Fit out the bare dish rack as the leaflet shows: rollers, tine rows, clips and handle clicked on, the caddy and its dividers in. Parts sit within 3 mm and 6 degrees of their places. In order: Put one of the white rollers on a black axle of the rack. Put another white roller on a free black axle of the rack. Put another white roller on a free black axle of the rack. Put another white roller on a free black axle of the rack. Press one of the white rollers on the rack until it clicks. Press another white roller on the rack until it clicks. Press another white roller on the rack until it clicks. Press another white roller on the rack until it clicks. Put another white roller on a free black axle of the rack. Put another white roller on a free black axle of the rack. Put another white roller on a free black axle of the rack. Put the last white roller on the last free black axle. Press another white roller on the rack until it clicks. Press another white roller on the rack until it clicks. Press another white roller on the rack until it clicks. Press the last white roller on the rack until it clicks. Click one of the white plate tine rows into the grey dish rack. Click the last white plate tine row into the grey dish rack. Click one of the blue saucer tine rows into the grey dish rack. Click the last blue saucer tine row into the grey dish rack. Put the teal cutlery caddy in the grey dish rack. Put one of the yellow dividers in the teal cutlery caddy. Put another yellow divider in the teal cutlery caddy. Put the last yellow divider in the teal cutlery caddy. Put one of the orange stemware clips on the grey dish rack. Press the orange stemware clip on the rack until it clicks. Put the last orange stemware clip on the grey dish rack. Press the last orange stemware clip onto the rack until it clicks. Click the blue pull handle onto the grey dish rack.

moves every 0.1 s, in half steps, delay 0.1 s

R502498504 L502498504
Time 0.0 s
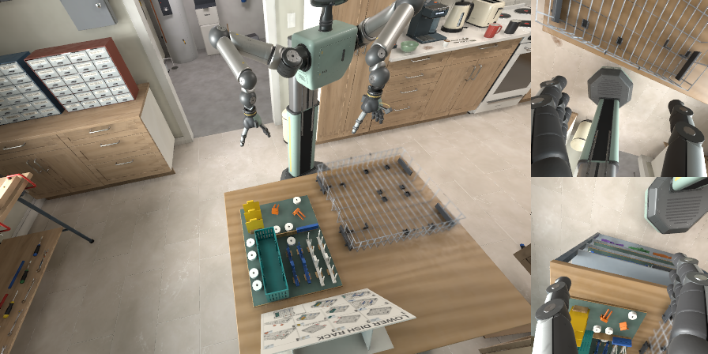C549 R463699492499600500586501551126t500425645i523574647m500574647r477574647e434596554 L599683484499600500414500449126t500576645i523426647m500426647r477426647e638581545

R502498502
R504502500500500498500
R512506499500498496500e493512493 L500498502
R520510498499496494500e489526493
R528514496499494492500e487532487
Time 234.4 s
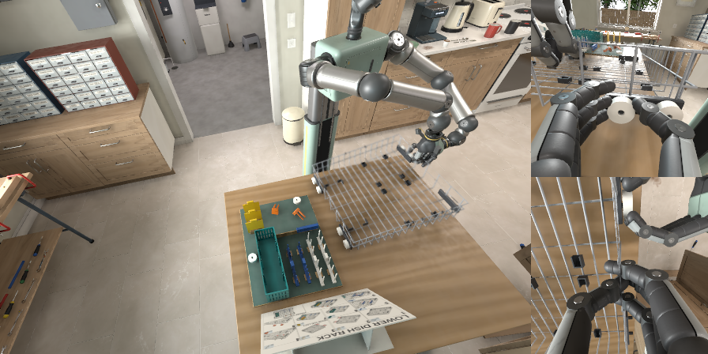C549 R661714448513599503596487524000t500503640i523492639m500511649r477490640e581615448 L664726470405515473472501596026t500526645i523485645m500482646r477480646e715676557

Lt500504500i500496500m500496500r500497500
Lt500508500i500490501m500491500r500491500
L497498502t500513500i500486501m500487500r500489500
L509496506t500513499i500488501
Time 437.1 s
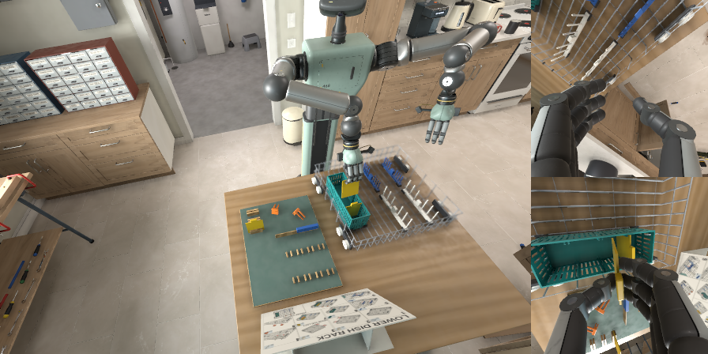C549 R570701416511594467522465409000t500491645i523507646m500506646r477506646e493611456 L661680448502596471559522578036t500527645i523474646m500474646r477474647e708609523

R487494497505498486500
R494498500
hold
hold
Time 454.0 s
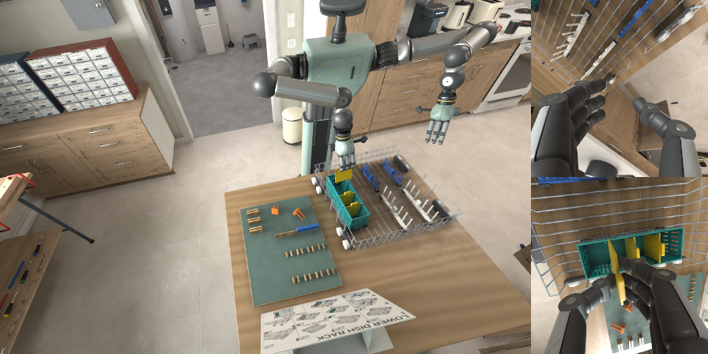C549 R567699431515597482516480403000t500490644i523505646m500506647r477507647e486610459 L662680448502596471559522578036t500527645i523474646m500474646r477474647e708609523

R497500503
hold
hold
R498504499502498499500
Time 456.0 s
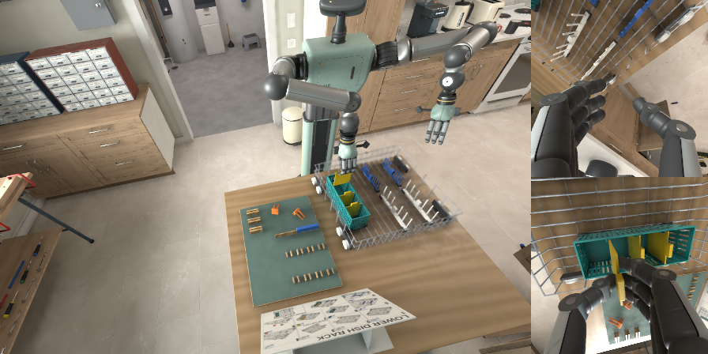C549 R567704431505598482521481404000t500490644i523506647m500506647r477507646e494610456 L661680448502596471559522578036t500527645i523474646m500474646r477474647e708609523

hold
hold
R499506502
R497512503
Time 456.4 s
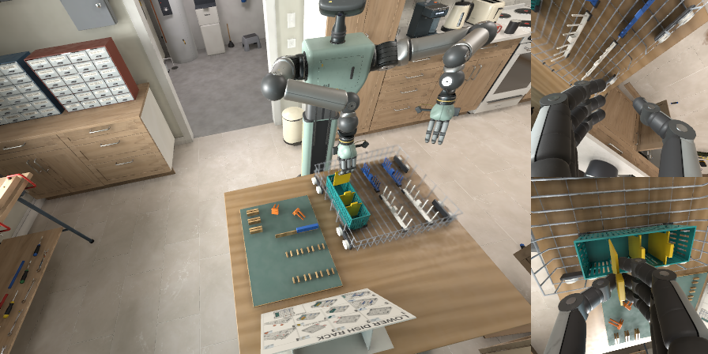C549 R567704431505598482521481404000t500490644i523506647m500506647r477507646e494610456 L661680448502596471559522578036t500527645i523474646m500474646r477474647e708609523

R497510503
hold
hold
hold
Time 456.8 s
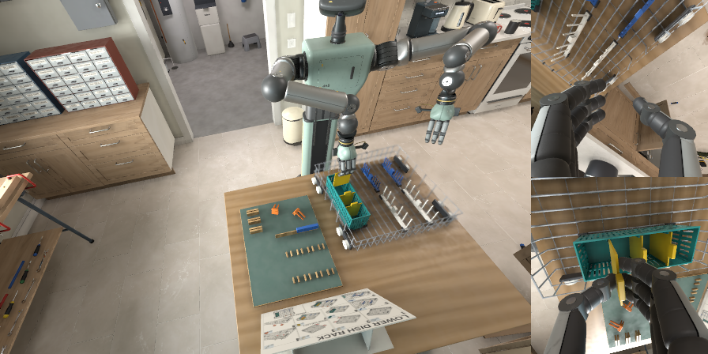C549 R567706431505598482521481404000t500490644i523506647m500506647r477507646e494612456 L661680448502596471559522578036t500527645i523474646m500474646r477474647e708609523

hold
hold
R494498502
hold
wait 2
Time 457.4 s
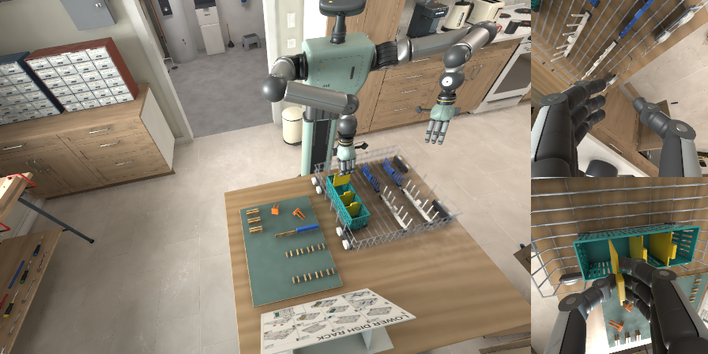C549 R567706431505598482521481404000t500490644i523506647m500506647r477507646e494612456 L661680448502596471559522578036t500527645i523474646m500474646r477474647e708609523

R499516502
R499534502
R499550502
R498560501e510536491
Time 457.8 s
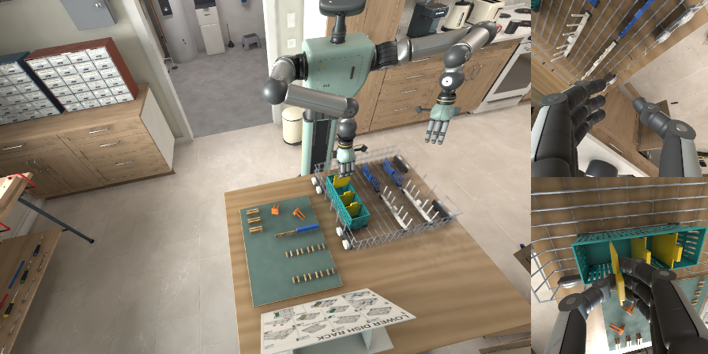C549 R567713431505598482521481404000t500490644i523506647m500506647r477507646e495616455 L661680448502596471559522578036t500527645i523474646m500474646r477474647e708609523

R498566501e514534492
R501560502
R499546502
R497530503
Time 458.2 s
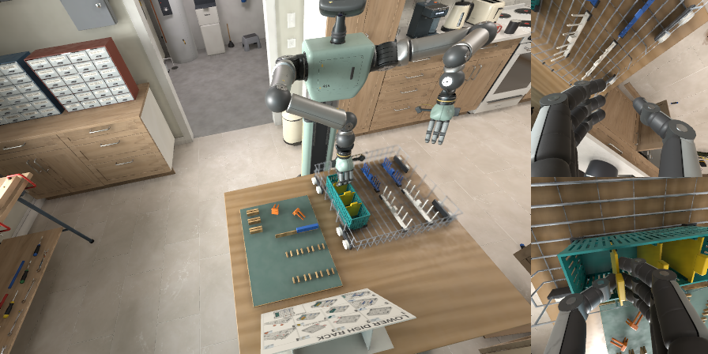C549 R567726431505598482521481404000t500490644i523506647m500506647r477507646e497623453 L661680448502596471559522578036t500527645i523474646m500474646r477474647e708609523

R497516503
hold
hold
hold
R498498501t500507497i500495498m500496498r500496498
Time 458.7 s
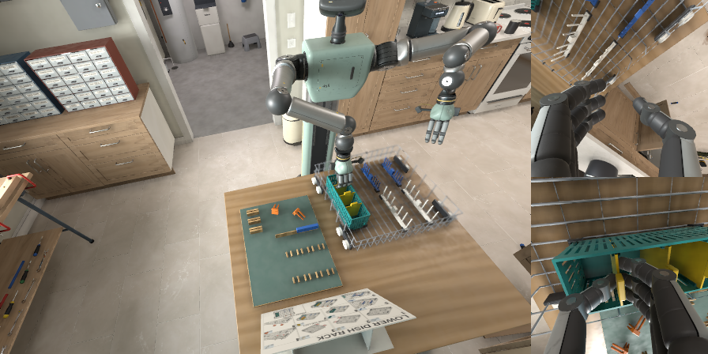C549 R567728431505598482521481404000t500490644i523506647m500506647r477507646e497624453 L661680448502596471559522578036t500527645i523474646m500474646r477474647e708609523

Rt500502499i500498499m500499499r500499499
Rt500499500i500501500m500501500r500501500
hold
Rt500499500i500501500m500501500r500501500
Rt500499500i500501500r500501500
Rt500497500i500503500m500503500r500503500
R497496503t500492500i500508500m500508500r500507500
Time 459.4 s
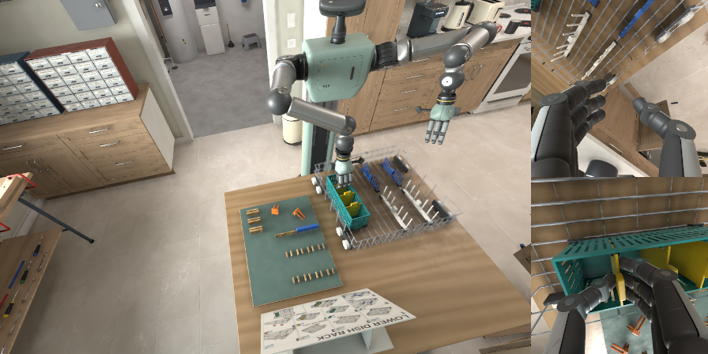C549 R567728431505598482521481404003t500488645i523508647m500508647r477509646e497624453 L661680448502596471559522578036t500527645i523474646m500474646r477474647e708609523

R499474502t500492500i500510500m500510500r500509500
R499450502t500494500
R499436502t500498500
R497436503500498500500t500499500
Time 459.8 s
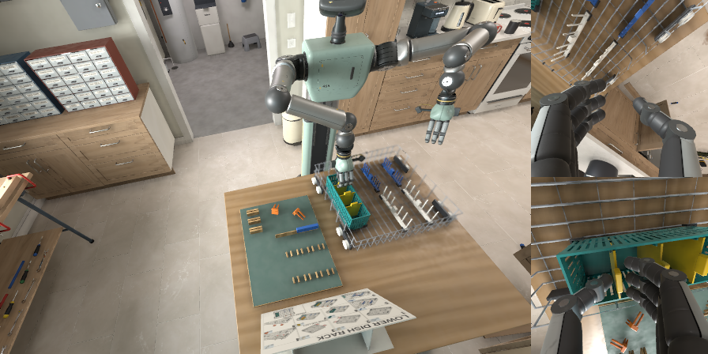C549 R567721431505598482521481404019t500481645i523517647m500517647r477517646e496620454 L661680448502596471559522578036t500527645i523474646m500474646r477474647e708609523

R496456501
Rm500500499
hold
R499500502
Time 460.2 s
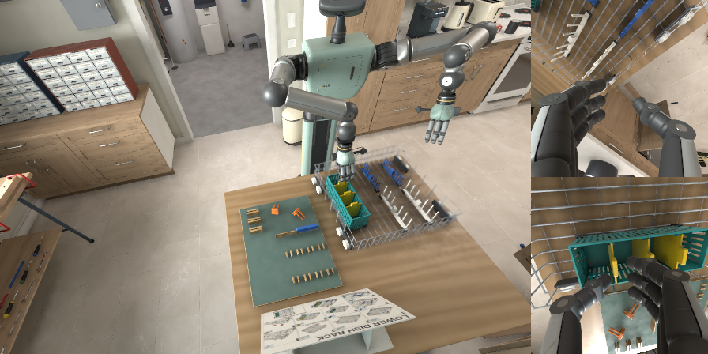C549 R567714431506598482522481404020t500480645i523518647m500518647r477518646e495617455 L661680448502596471559522578036t500527645i523474646m500474646r477474647e708609523

R495500504t500498500i500502499m500502500r500502500e506494500
R475504501499492504500t500495500i500505499m500505500r500505500
R451510495496482507500t500491500i500509500m500508500r500509500
R425518489493472512500t500490500i500510500m500510500r500510500
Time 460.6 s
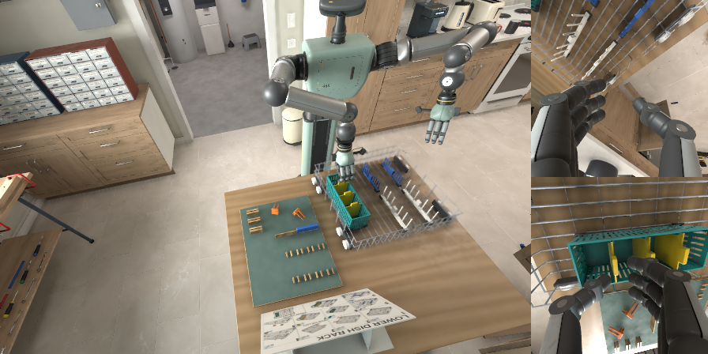C549 R564715431504598482526481405026t500478645i523521646m500521646r477521646e492616456 L661680448502596471559522578036t500527645i523474646m500474646r477474647e708609523

R405522486494464514500t500492500
R394524485492460517500e439500519
R391526486493458519500e440496523
R393526488493460519500e440500525
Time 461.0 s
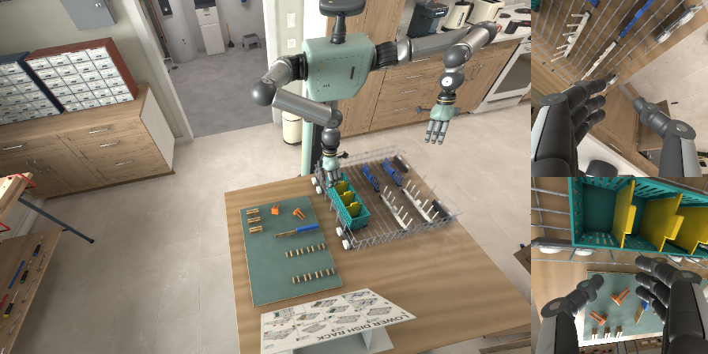C549 R543720427498597476553481417043t500469645i523529646m500529646r477529646e479615460 L661680448502596471559522578036t500527645i523474646m500474646r477474647e708609523

R395524487493460519500e437506528
R397524487490460517500
R397526487492460517500e424530539
R393528488493460519500e418544547
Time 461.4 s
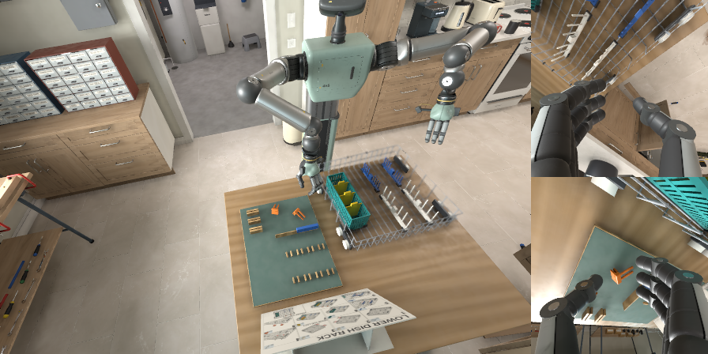C549 R521725423493595469577485438044t500469645i523530646m500530646r477530646e463619467 L661680448502596471559522578036t500527645i523474646m500474646r477474647e708609523

R392526486491460519500e418548556
R395526487490460517500e420546563
R401524487492462517500e431538565
R421518490494468514500
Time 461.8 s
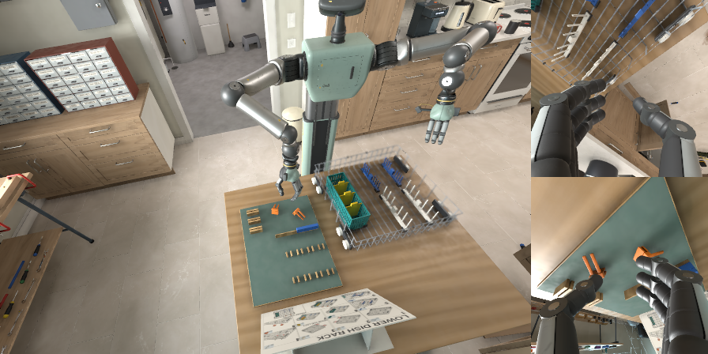C549 R500731420491592462592493461044t500468645i523530646m500530646r477530646e449626478 L661680448502596471559522578036t500527645i523474646m500474646r477474647e708609523

R440512493495476512500
R470506496495486505500e480512526
Re490512509
R501498502
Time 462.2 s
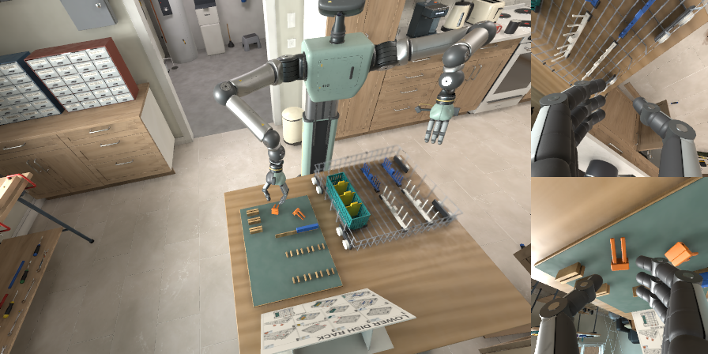C549 R486734418491590457598500479044t500468645i523530646m500530646r477530646e440631488 L661680448502596471559522578036t500527645i523474646m500474646r477474647e708609523

hold
R500500500
R497522488
R496542478500502500500
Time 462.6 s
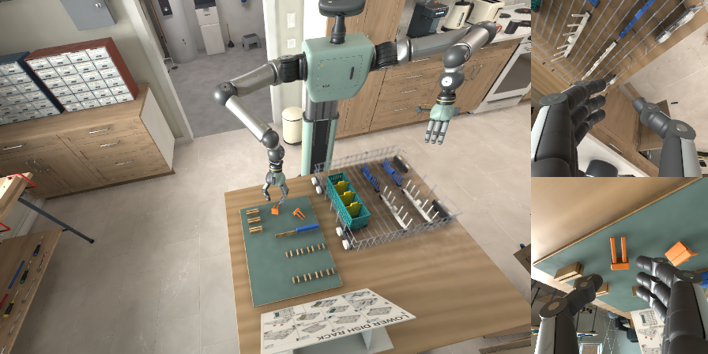C549 R486735417491590457598500479044t500468645i523530646m500530646r477530646e441632487 L661680448502596471559522578036t500527645i523474646m500474646r477474647e708609523

R496546476
R497538480
R497520490
R498504501
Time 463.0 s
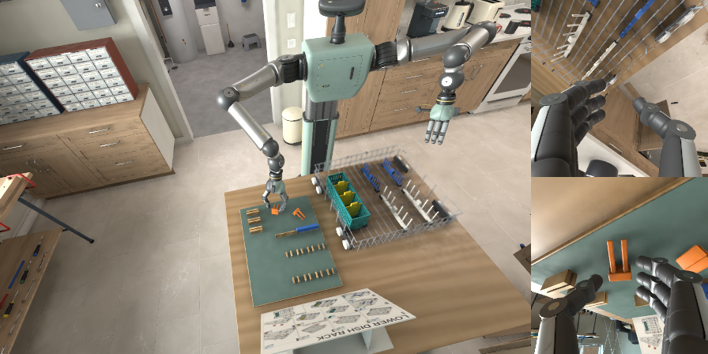C549 R486743413491590457598500478044t500468645i523530646m500530646r477530646e443635483 L661680448502596471559522578036t500527645i523474646m500474646r477474647e708609523

hold
hold
hold
hold
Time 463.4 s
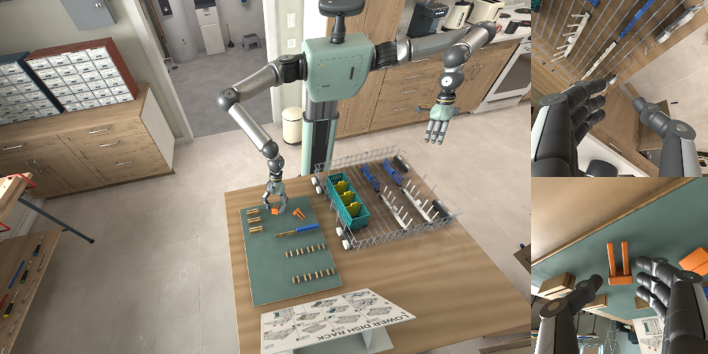C549 R485744413491590457598500478044t500468645i523530646m500530646r477530646e444635483 L661680449502596471559522578036t500527645i523474646m500474646r477474647e708609523

hold
R502498501
hold
hold
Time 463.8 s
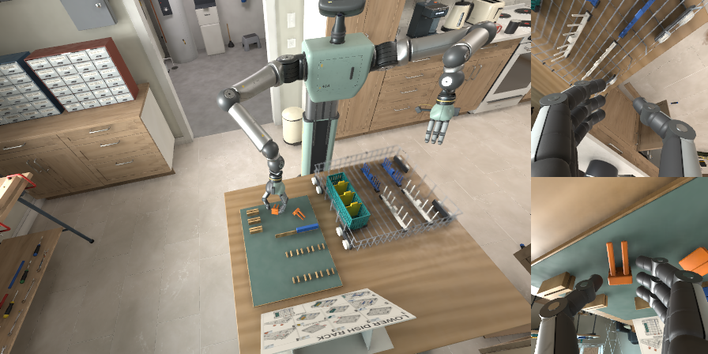C549 R486744412491590457598500478044t500468645i523530646m500530646r477530646e444635483 L661680448502596471559522578036t500527645i523474646m500474646r477474647e708609523

hold
Rt500504500i500497500m500497500r500497500
Rt500505500i500496500m500495500r500495500
Rt500505500i500496500
Rt500505500i500496500m500495500r500496500
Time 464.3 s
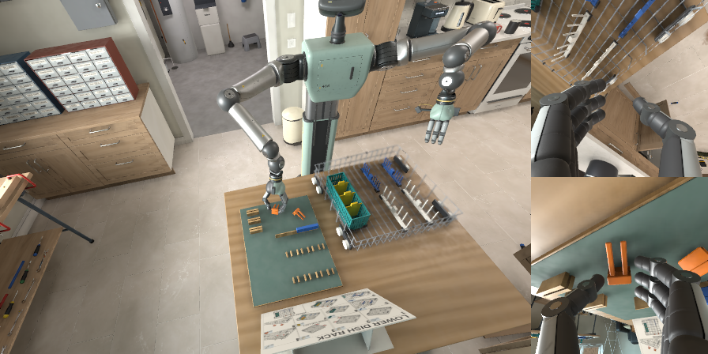C549 R486744412491590457598500478036t500472645i523526646m500526646r477526646e444635483 L661680448502596471559522578036t500527645i523474646m500474646r477474647e708609523

Rt500505500i500496500m500496500r500496500
Rt500504500i500496500m500496500r500496500
Rt500501500i500501500m500500501r500500501
R501496502t500512496i500495499m500494499r500495499
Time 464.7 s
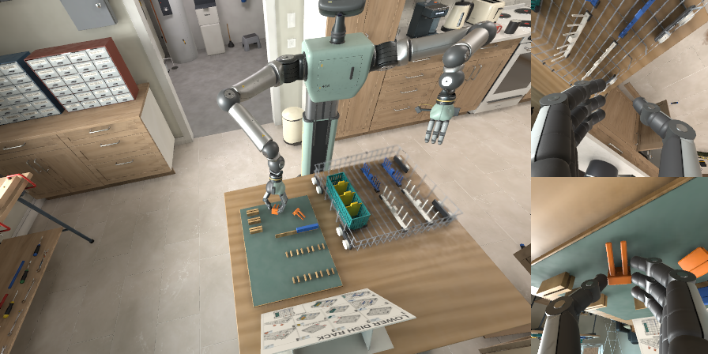C549 R486744412491590457598500478030t500476645i523523646m500523647r477522647e444635483 L661680448502596471559522578036t500527645i523474646m500474646r477474647e708609523

R501482510t500523490i500490497m500488496r500490496
R502462516t500525489i500488496m500485495r500488496
R503434512t500519492i500490497m500482494e491468511
R502412508t500514495m500483495r500498500
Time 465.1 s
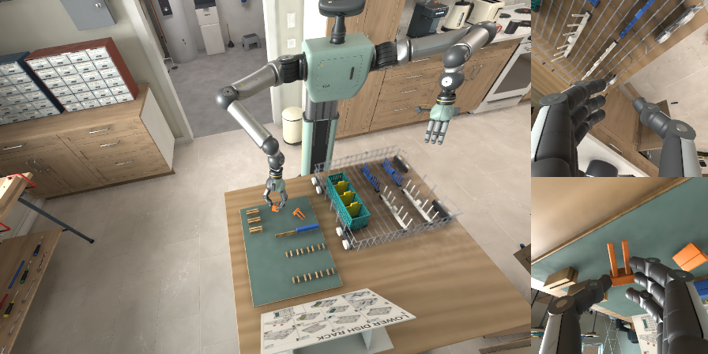C549 R486736414491590457598500478026t500482643i523521646m500526647r477512643e442632486 L661680448502596471559522578036t500527645i523474646m500474646r477474647e708609523

R501396504t500510497i500492498m500486496r500501501
R501396502t500508498i500493499m500487497r500503502
R498406501t500506498i500495499m500489497r500504501
R498426501t500505498i500496499m500490497r500504501
